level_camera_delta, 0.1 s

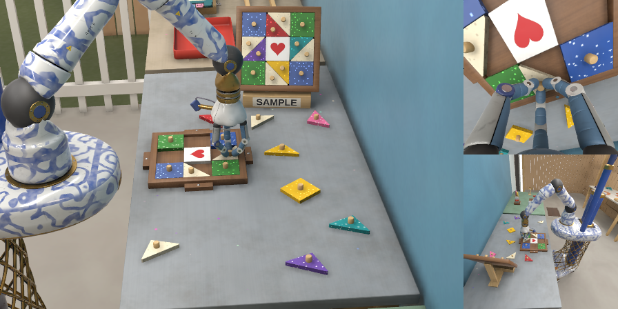R -29 956 1543, -1 100 -1, 78 1 63, 9, tips 0 -12 147, 10 6 146, -12 7 146. Base. Camera 991, -1 53 85, 100 2 0

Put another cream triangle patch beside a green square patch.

R501502500500500500503t500499499i501501499m499500500 B500500500
